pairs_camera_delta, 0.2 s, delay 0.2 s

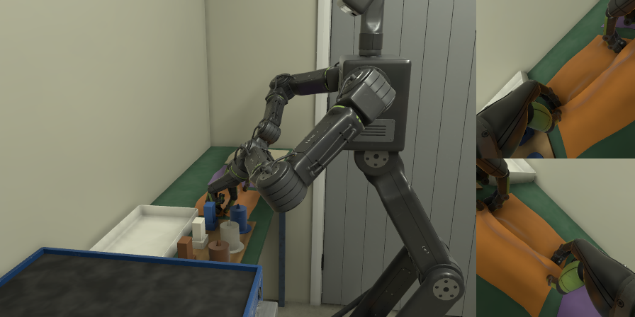R 3 103 1508, 2 96 27, -100 0 8, 29, tips 16 27 124, 23 70 125, 6 72 125, -10 40 65, -21 39 58. L -44 160 1322, 2 96 29, 93 8 -35, 5, tips 17 -41 120, 23 -60 123, 6 -62 122, -10 -40 60, -21 -40 54. Base. Camera 532, -2 -96 -28

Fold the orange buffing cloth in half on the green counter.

R: position x=-1 y=+1 z=+0 grip=+27 thumb thumb_x=-1 thumb_y=-17 thumb_z=+1 index index_x=+1 index_y=+14 index_z=+1 middle middle_x=+1 middle_y=+6 middle_z=+1 ring ring_x=+0 ring_y=+0 ring_z=+1 little little_x=+0 little_y=+0 little_z=+1 | L: position x=-2 y=+1 z=+0 rotation rx=+0.0 ry=-0.1 rz=+0.0 grip=+8 thumb thumb_x=-2 thumb_y=+9 thumb_z=+3 index index_x=+0 index_y=+2 index_z=+2 middle middle_x=+0 middle_y=-1 middle_z=+1 ring ring_x=-1 ring_y=-3 ring_z=-2 little little_x=+0 little_y=-1 little_z=-2 | base forward=+0 left=+0 turn_left=+0.0
